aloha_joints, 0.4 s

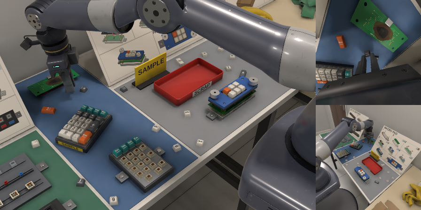R joints -15 85 17 -4 84 150, 704 152 839, -8 -9 -99, 71 -70 0, 15. Torso joints 539. Base. Camera -10 604 1477, 49 -57 -66, -76 -65 0
[-0.254, 1.477, 0.296, -0.066, 1.470, 2.611, 0.13, 0.539, 0.000, 0.000, 0.000]

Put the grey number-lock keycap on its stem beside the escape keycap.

[-0.316, 1.191, 0.807, -0.107, 1.215, 2.228, 0.09, 0.539, 0.000, 0.000, 0.000]
